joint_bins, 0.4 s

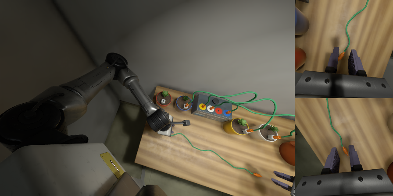R joints 33 53 -24 70 83 -97 82, 506 -491 127, -6 44 -90, 99 14 0, 25. L joints 58 29 -96 129 35 -72 -133, 331 0 116, 25 -38 -89, -84 -54 0, 25. Torso joints 388. Head 45 69. Camera 199 40 731, 26 26 -93, 71 -71 0

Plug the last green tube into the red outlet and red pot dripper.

121 134 107 154 83 147 107 68 149 110 106 107 185 115 72 68 128 128 128
